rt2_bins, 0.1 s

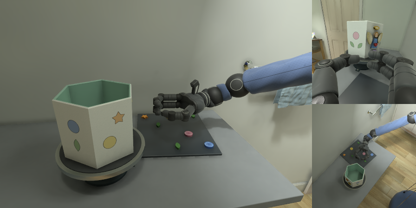R 778 -167 143, -1 100 0, 100 1 0, 18, tips 0 -21 159, 15 19 160, -15 19 160. Camera 346 129 408, 76 -50 -42, -54 -84 2

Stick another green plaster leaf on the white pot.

0 128 128 128 124 127 129 225 128 129 127 128 128 128 128 128 128
